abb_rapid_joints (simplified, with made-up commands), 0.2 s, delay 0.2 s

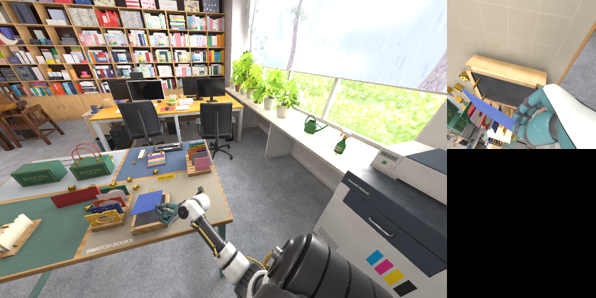R joints 8 8 103 42 -61 151, 568 -170 119, 85 52 10, 2 16 -99, 0, tips 16 39 125, 24 54 126, 7 53 125, -10 41 61, -22 40 55. Torso joints 428. Base. Head -46 32. Camera 55 -68 712, 59 -60 -54, -72 -70 0
MoveAbsJ [7.9,8.1,102.7,42.4,-60.9,150.6], v10, fine, tool0;
g_MoveTo 0.0;
Set_thumb [15.6,39.0,124.9];
Set_index [23.8,53.8,125.7];
Set_middle [6.6,52.9,125.2];
Set_ring [-9.7,40.9,60.9];
Set_little [-21.7,40.5,54.7];
Set_torso [428.0];
Set_base [0.0,0.0,0.0];
Set_head [-45.8,32.3];

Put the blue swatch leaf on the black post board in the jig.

MoveAbsJ [7.8,8.0,100.0,44.0,-57.7,147.5], v60, fine, tool0;
Set_thumb [16.7,45.9,122.7];
Set_index [23.4,50.6,124.6];
Set_middle [6.4,51.0,124.4];
Set_little [-21.5,40.5,54.6];
Set_base [0.0,-0.1,0.0];
Set_head [-45.6,32.3];
